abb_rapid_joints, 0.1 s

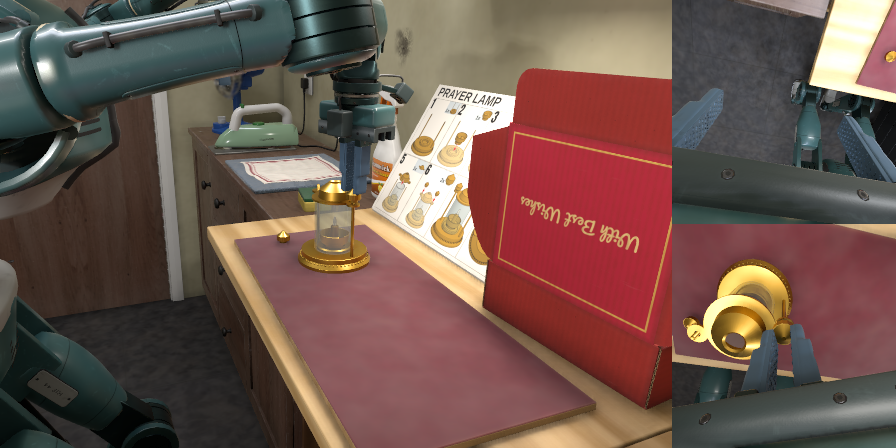R joints 104 20 -100 85 -76 86 -140, 488 -54 149, 0 0 -100, 41 -91 0, 14. L joints 115 70 -84 113 -69 113 -132, 358 322 280, 0 0 -100, 0 -100 0, 110. Torso joints 352. Base. Camera 169 -777 363, 35 87 -33, 93 -37 2
T_ROB_R: MoveAbsJ [103.8,19.6,-100.3,85.2,-76.3,85.9,-140.1], vmax, fine, tool0;
T_ROB_R: g_MoveTo 14.1;
T_ROB_L: MoveAbsJ [115.4,69.9,-84.2,113.2,-69.0,113.2,-131.8], vmax, fine, tool0;
T_ROB_L: g_MoveTo 110.0;
Set_torso [351.8];
Set_base [0.0,0.0,0.0];

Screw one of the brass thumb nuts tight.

T_ROB_R: MoveAbsJ [105.2,18.9,-103.7,85.0,-74.4,83.5,-111.5], vmax, fine, tool0;
T_ROB_R: g_MoveTo 10.5;
T_ROB_L: MoveAbsJ [115.4,69.6,-84.2,112.8,-69.0,113.3,-131.9], vmax, fine, tool0;
Set_torso [350.8];
Set_base [-0.1,0.0,0.0];
